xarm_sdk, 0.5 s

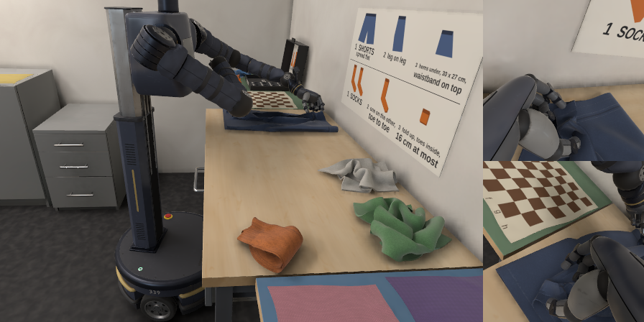R 260 263 193, -8 11 -99, 79 62 0, 30, tips 15 15 125, 15 78 125, 6 43 74, -10 40 66, -21 39 59. L 630 254 188, 13 -79 -60, -99 -16 0, 30, tips 15 -16 124, 15 -78 125, 6 -43 74, -10 -40 66, -21 -39 60. Base. Camera 437 -1189 624, -8 89 -45, 99 11 4
right.set_servo_cartesian([259.7, 263.0, 193.3, 179.9, -8.0, 128.1])
right.set_gripper_position(268)
right.move_thumb(15.1, 15.5, 124.5)
right.move_index(15.5, 78.1, 125.1)
right.move_middle(6.0, 43.5, 73.9)
right.move_ring(-10.0, 40.2, 65.6)
right.move_little(-21.5, 39.1, 59.4)
left.set_servo_cartesian([630.2, 254.2, 188.1, 180.0, -53.3, -80.6])
left.set_gripper_position(263)
left.move_thumb(14.9, -15.7, 124.3)
left.move_index(15.3, -77.6, 125.2)
left.move_middle(6.4, -43.3, 74.2)
left.move_ring(-9.7, -40.0, 65.9)
left.move_little(-21.0, -38.7, 59.8)
base.move(0.0, 0.0, 0.0)

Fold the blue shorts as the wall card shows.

right.set_servo_cartesian([279.1, 221.2, 270.7, 180.0, -13.2, 139.7])
right.set_gripper_position(269)
right.move_thumb(15.3, 15.3, 124.2)
right.move_index(15.4, 78.1, 125.0)
right.move_middle(5.7, 43.4, 74.0)
right.move_ring(-10.1, 39.9, 65.1)
right.move_little(-20.9, 39.0, 59.2)
left.set_servo_cartesian([616.7, 290.9, 252.5, 179.9, -36.2, -81.0])
left.set_gripper_position(260)
left.move_thumb(15.0, -16.0, 124.1)
left.move_index(15.3, -77.4, 125.1)
left.move_middle(6.4, -43.3, 74.3)
left.move_ring(-9.8, -39.9, 65.8)
left.move_little(-20.7, -38.6, 59.9)
